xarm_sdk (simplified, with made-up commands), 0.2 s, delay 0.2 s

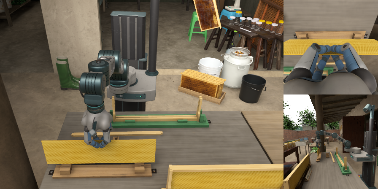R 727 -14 164, 0 0 -100, -64 -77 0, 4, tips 0 -11 157, 11 0 156, 0 12 157, -12 0 157. Base. Camera 1404 182 833, -84 -5 -54, -7 100 2
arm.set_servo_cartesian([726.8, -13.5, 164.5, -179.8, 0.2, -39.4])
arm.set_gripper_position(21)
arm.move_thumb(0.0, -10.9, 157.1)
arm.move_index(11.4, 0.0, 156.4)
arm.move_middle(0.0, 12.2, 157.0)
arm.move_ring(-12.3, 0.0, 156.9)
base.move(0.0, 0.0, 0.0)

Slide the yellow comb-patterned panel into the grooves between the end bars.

arm.set_servo_cartesian([726.5, -11.3, 164.6, -179.8, 0.1, -39.3])
arm.set_gripper_position(0)
arm.move_thumb(0.0, 1.2, 150.2)
arm.move_index(-4.2, 0.0, 146.7)
arm.move_middle(0.0, -4.9, 147.3)
arm.move_ring(5.0, 0.0, 146.4)
